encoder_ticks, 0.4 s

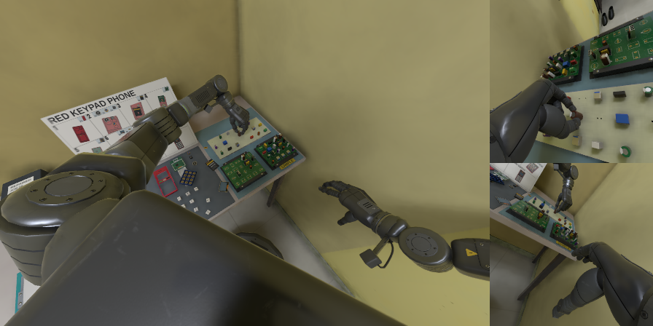R joints -66 131 17 134 -42 -33 127, 330 -148 905, 19 23 -95, 63 72 30, 96, tips 15 -12 123, 21 106 124, 4 106 125, -13 107 122, -28 104 102. L joints 57 35 -51 47 96 -83 -91, 536 291 843, 0 0 -100, 0 100 0, 4, tips 15 -32 124, 16 -58 125, 6 -44 69, -10 -40 61, -21 -40 55. Torso joints 347. Base. Head 26 57. Camera 60 30 1424, 48 24 -85, 44 -90 0
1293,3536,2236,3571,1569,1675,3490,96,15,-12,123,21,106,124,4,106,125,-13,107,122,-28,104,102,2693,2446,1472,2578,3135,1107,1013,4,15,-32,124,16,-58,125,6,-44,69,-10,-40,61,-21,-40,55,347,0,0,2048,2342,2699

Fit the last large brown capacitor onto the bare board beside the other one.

1295,3535,2234,3573,1570,1675,3490,96,15,-12,123,21,106,124,4,106,125,-13,107,122,-28,104,102,2635,2546,1470,2810,3133,1233,1277,0,16,-43,121,18,-48,122,6,-44,65,-10,-41,58,-21,-40,52,346,0,0,2048,2342,2699
